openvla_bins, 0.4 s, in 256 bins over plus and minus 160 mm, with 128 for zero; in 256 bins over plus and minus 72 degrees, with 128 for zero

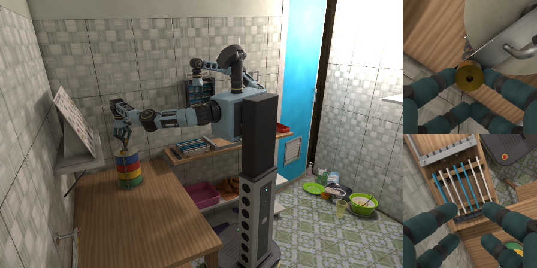R -21 -235 1599, 5 93 36, 8 36 -93, 22, tips 19 -19 131, 19 19 131, -19 19 131, -19 -19 131. L -483 31 1513, 5 93 36, -47 34 -81, 20, tips 18 17 130, 19 -19 131, -19 -5 126, -19 5 126. Base. Camera 817, -5 -93 -37

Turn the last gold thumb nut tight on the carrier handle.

128 128 128 128 128 128 51 128 128 128 128 128 128 128 128 128 128 128 128 138 125 133 132 202 157 11 128 132 132 128 121 135 128 120 136 128 137 136 128 128 128
